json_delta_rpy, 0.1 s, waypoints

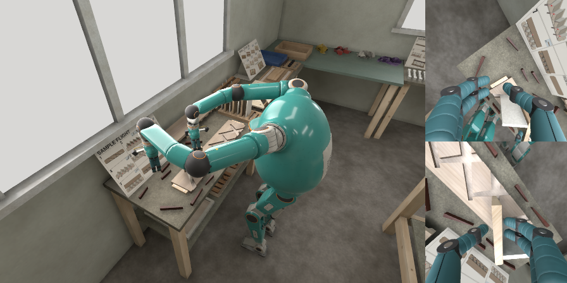R 424 214 179, -3 4 -100, -78 62 5, 26, tips 0 -22 145, 12 21 146, -12 21 147. L 466 474 252, -1 1 -100, 80 -60 -1, 22, tips 0 20 145, 12 -19 146, -12 -19 146. Base. Camera -166 988 1064, 40 -65 -65, -86 -52 -1

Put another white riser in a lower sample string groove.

{"right": {"position": {"x": -0.3, "y": 0.4, "z": 18.0}, "rotation": {"roll": -0.4, "pitch": 0.4, "yaw": -0.6}, "grip": 0.16, "thumb": {"thumb_x": 0.0, "thumb_y": 6.0, "thumb_z": -1.5}, "index": {"index_x": 0.0, "index_y": -4.5, "index_z": -1.0}, "middle": {"middle_x": 0.0, "middle_y": -5.0, "middle_z": -1.0}}, "left": {"position": {"x": -0.1, "y": 0.1, "z": 0.4}, "rotation": {"roll": -0.5, "pitch": -0.3, "yaw": -0.4}, "thumb": {"thumb_x": 0.0, "thumb_y": 0.2, "thumb_z": 0.1}, "index": {"index_x": 0.0, "index_y": -0.3, "index_z": 0.1}, "middle": {"middle_x": 0.0, "middle_y": -0.3, "middle_z": 0.1}}, "base": {"forward": 0.1, "left": 0.3, "turn_left": 0.0}}
